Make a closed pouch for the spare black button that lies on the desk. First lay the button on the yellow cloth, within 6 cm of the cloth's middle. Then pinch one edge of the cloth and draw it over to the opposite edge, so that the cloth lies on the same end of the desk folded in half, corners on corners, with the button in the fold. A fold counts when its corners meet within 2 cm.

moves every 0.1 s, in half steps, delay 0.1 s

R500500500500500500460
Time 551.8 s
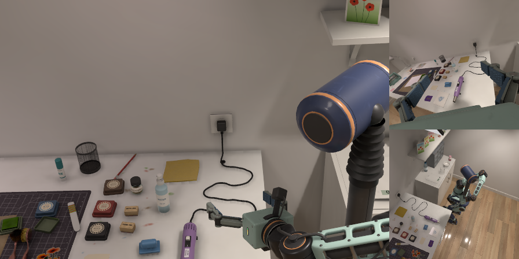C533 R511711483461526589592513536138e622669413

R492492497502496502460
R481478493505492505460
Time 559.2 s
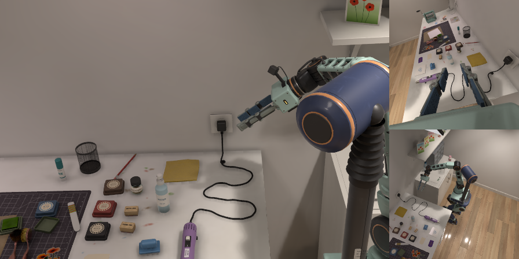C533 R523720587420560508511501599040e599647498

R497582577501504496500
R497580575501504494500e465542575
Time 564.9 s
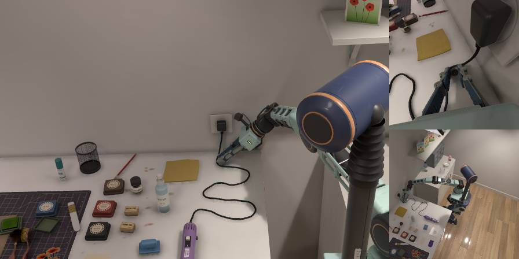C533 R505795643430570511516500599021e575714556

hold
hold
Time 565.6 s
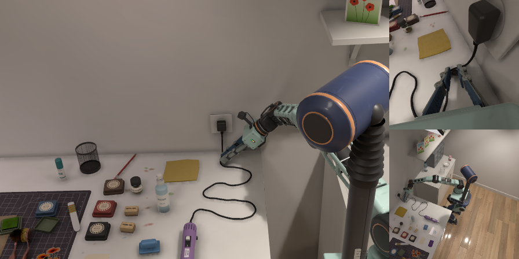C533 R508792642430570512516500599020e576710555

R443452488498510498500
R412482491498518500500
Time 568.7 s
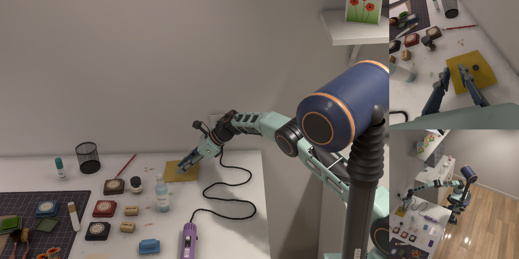C533 R468787620429570508511500599028e556706542

R505500485500490500500
hold
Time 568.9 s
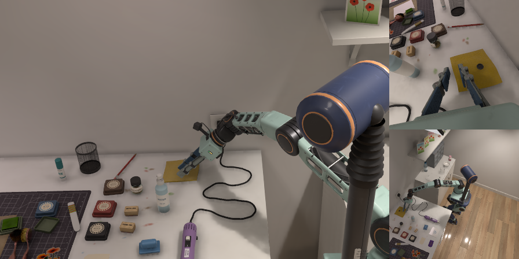C533 R468787617429570505506500600028e556705542

R500502500
hold
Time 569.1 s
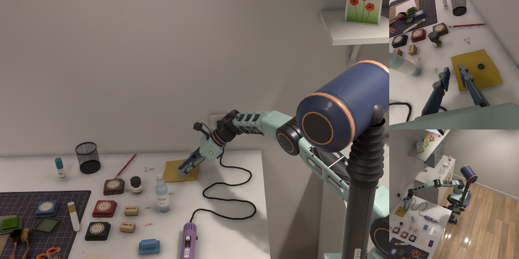C533 R468787617429570504505500600028e557705542

hold
hold
R491514503
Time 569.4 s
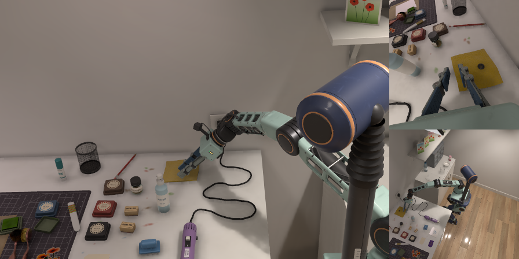C533 R468787617429570504505500600028e557705542

R485530504
R486538502
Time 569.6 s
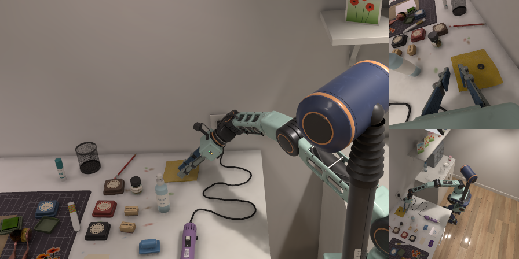C533 R468788617429570504505500600028e556707543

R491530503500502500493
R497518504
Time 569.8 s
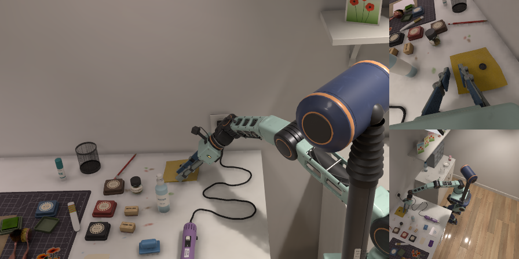C533 R466792618429571503505500600028e556711544

R499506506500500500488
R501504506
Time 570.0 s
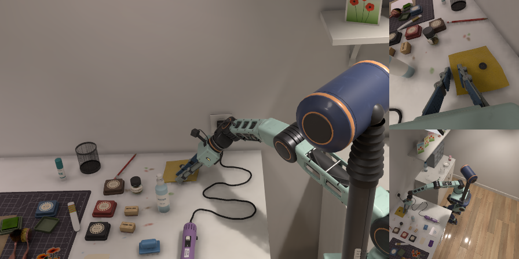C533 R466794618429571504506500600021e555712544

R501504506500500500492
R501502506500500500494
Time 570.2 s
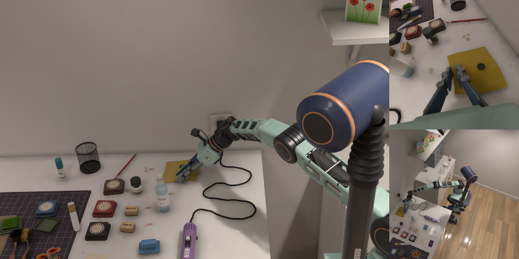C533 R466794619429571504505500600014e555714544

R501502506500500500495
R501502508
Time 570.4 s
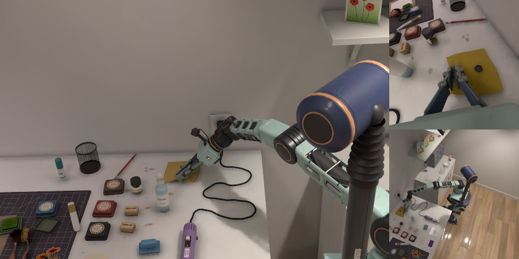C533 R466794619429570504505500600007e556714545

R501502508
hold
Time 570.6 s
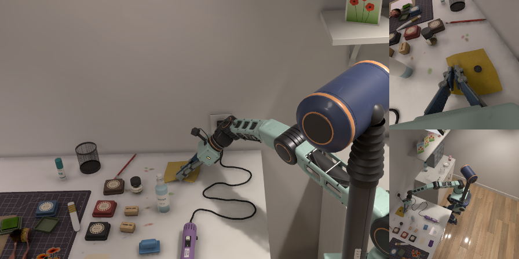C533 R466794620429570504505500600004e556715545

hold
hold
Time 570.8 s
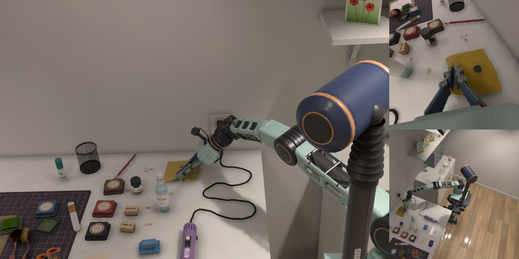C533 R466794621429570504505500600004e556716545

R500502500500500500490
hold
hold
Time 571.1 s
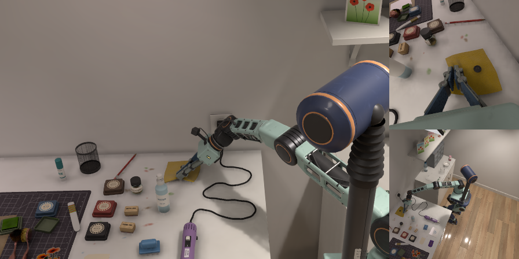C533 R466794621429570504505500600003e556716545

R501488506502502498500
R502470513506502499500
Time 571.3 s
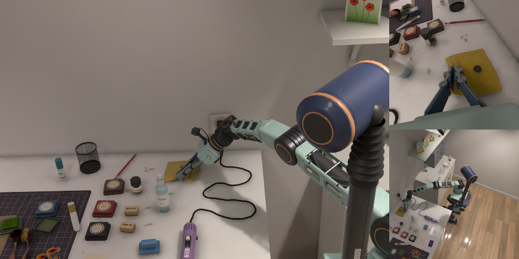C533 R466794621429570504505500600003e556716545

R501454518513504498500
R502450525518508499500
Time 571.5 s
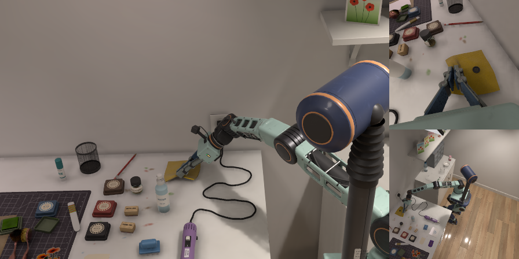C533 R466792622429570506506498600003e556713545

R501456533522510500500
R503472541527510498500
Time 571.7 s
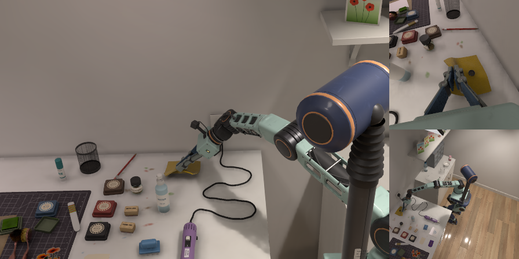C533 R466786625430570513509491599003e555708543

R503502541529510499500
R503526539526512500500
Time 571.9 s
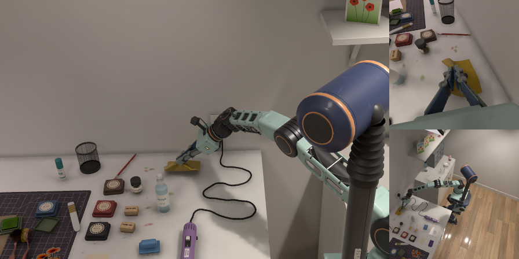C533 R466783629431569522512482598003e555705541

R505540529520510499500
R505536521514506500500
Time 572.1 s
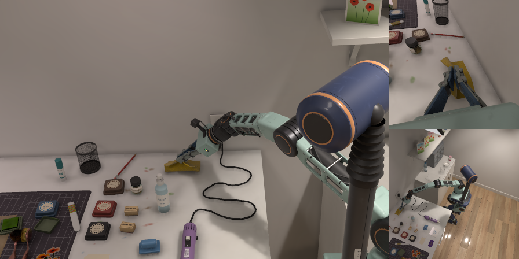C533 R467785633431566531516472595003e555705541

R502520511
hold
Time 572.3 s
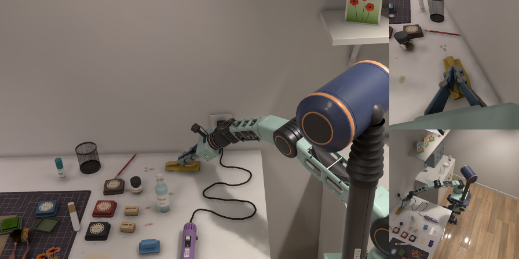C533 R467789636432564536519467593003e555706541

hold
hold
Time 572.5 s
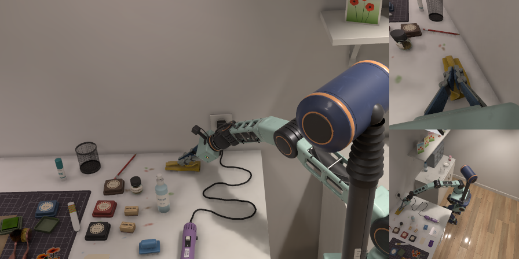C533 R467790636432564537519466592003e555707542

hold
hold
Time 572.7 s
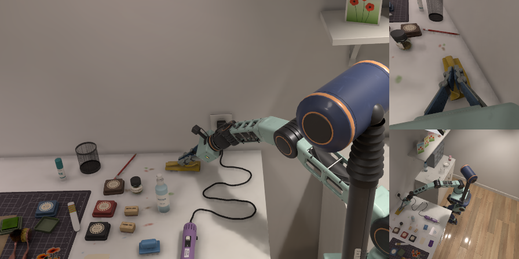C533 R467790636432564537519467592003e555707542

R499502504
R499506506500500500513
R499506504
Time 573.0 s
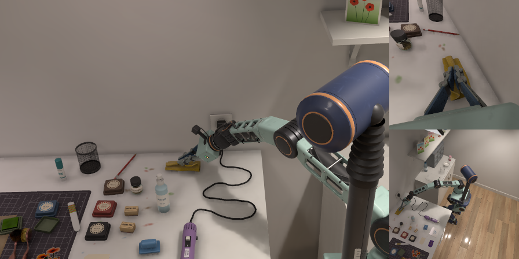C533 R467790636432564537519467592003e555707542

hold
hold
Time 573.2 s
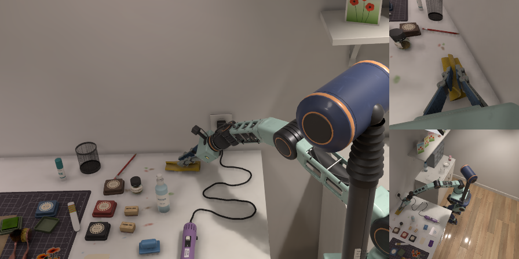C533 R467791637432564537519467592015e555708542

hold
hold
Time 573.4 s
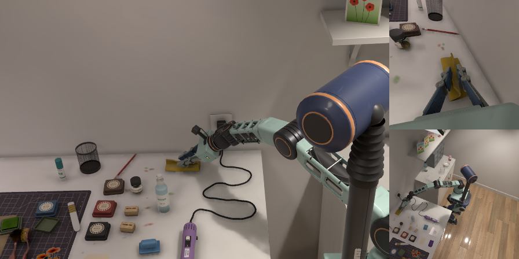C533 R467791637432564537519467592016e555708542

R502490513502500500506
R502478523502500500508
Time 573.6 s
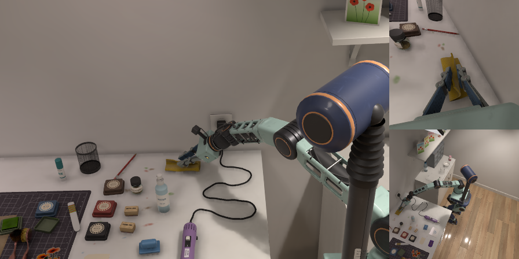C533 R467791637432564537519466592017e555708542

R507458519
R511442506500500500536
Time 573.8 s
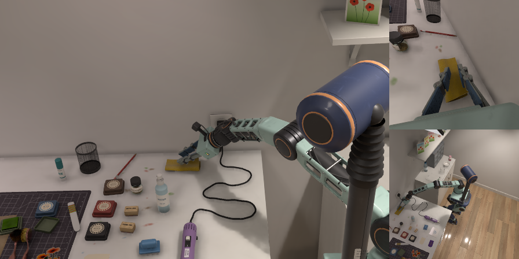C533 R468788640432563537519466592024e555709543

R523434484e517432483
R533440461e527408474
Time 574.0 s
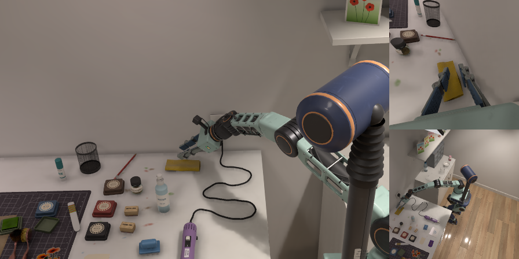C533 R469781640432563537519466592035e556706542

R537448451e529408471
R537460451e529422471
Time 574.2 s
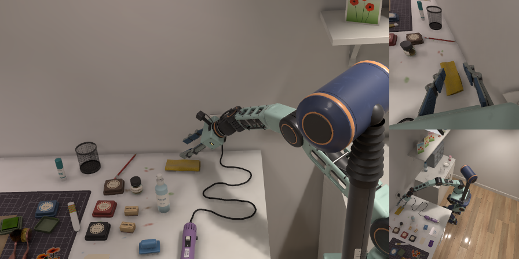C533 R473774635432563538519466592060e559696539

R529474462e522446475
R521482473e515464482
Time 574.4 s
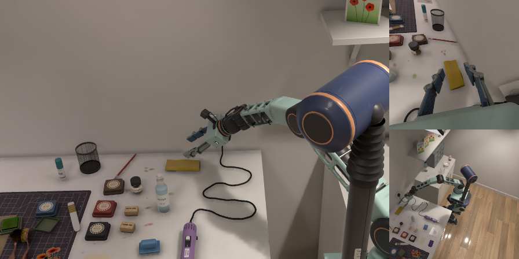C533 R477770630432563538519465592060e562687536

R511490484e508480491
Re502494498
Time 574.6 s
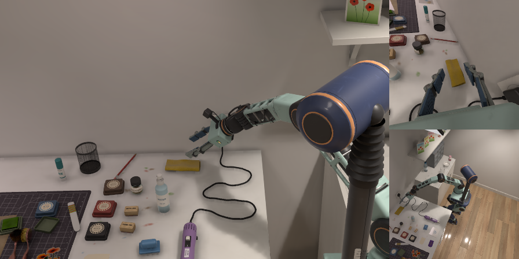C533 R479768628432563538519465592060e564683534

hold
hold
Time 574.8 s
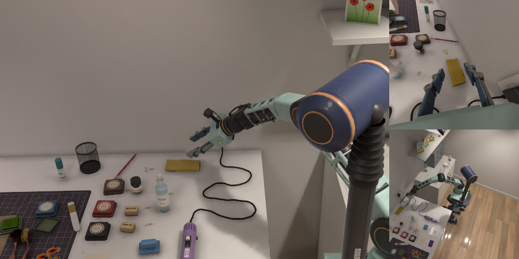C533 R479768627432563537519466592060e565682533

hold
hold
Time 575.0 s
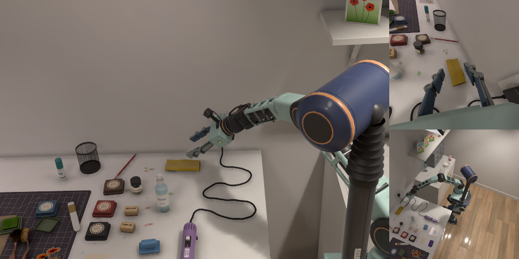C533 R479768627432563537519466592060e565682534

hold
hold
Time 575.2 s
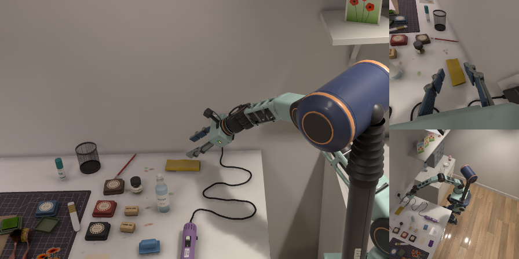C533 R479768627432563537519466592060e565682534

hold
hold
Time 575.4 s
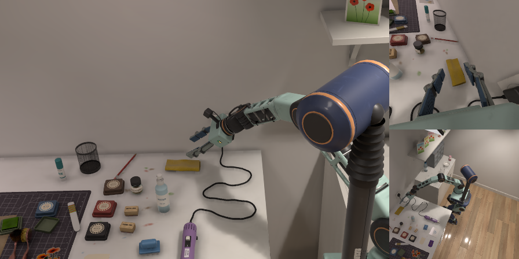C533 R479768627432563537519466592060e564682534

hold
hold
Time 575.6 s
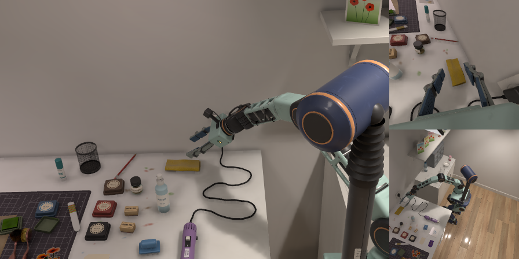C533 R479768627432563537519466592060e564682534

done
